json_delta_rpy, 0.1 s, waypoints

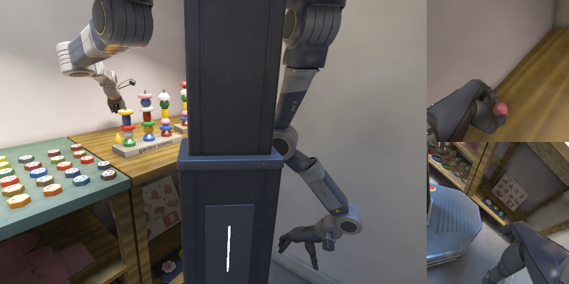R 104 -288 546, 0 0 -100, 65 76 0, 96, tips 15 -12 123, 21 106 124, 4 106 125, -13 107 122, -28 104 102. L 698 436 912, 7 -19 -98, -93 -36 0, 14, tips 15 -25 124, 15 -66 125, 7 -43 65, -10 -41 58, -21 -40 52. Base. Camera -475 50 1172, 94 -7 -32, -7 -100 1

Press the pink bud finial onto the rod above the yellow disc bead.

{"right": {"position": {"x": -0.6, "y": -0.8, "z": -0.4}, "rotation": {"roll": 0.0, "pitch": -0.1, "yaw": 0.0}}, "left": {"position": {"x": -45.4, "y": -15.0, "z": 52.7}, "rotation": {"roll": 0.2, "pitch": -0.3, "yaw": -12.6}, "grip": 0.01, "thumb": {"thumb_x": 3.0, "thumb_y": -35.5, "thumb_z": -14.5}, "index": {"index_x": 7.0, "index_y": 37.5, "index_z": -17.5}, "middle": {"middle_x": 0.0, "middle_y": -1.0, "middle_z": -1.5}, "ring": {"ring_x": 0.0, "ring_y": -0.4, "ring_z": -0.9}, "little": {"little_x": 0.2, "little_y": -0.6, "little_z": -0.6}}, "base": {"forward": 0.0, "left": 0.3, "turn_left": 0.0}}
